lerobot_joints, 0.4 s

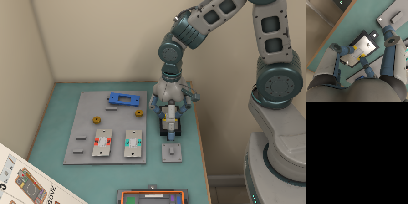R joints 78 -63 13 131 0 36 -15, 375 -237 40, 0 0 -100, 100 0 0, 30, tips 0 -24 157, 98 0 155, 0 25 157, -97 0 156. Torso joints 535. Base. Camera 429 483 761, 0 -74 -68, -100 0 -1
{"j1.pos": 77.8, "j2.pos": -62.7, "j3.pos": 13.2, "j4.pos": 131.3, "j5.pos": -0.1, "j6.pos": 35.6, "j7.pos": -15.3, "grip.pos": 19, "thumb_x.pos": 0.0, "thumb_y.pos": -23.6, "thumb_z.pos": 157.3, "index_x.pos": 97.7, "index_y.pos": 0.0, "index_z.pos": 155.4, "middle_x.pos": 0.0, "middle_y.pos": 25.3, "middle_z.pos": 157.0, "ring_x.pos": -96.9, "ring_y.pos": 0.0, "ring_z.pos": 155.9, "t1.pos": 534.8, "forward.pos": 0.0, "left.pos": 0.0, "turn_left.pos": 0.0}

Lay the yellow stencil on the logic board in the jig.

{"j1.pos": 77.8, "j2.pos": -62.7, "j3.pos": 13.4, "j4.pos": 131.3, "j5.pos": -0.1, "j6.pos": 35.4, "j7.pos": -15.3, "grip.pos": 19, "thumb_x.pos": 0.0, "thumb_y.pos": -27.1, "thumb_z.pos": 156.8, "index_x.pos": 113.3, "index_y.pos": 0.0, "index_z.pos": 146.3, "middle_x.pos": 0.0, "middle_y.pos": 26.3, "middle_z.pos": 156.4, "ring_x.pos": -111.7, "ring_y.pos": 0.0, "ring_z.pos": 147.3, "t1.pos": 534.9, "forward.pos": 0.2, "left.pos": 0.0, "turn_left.pos": 0.0}
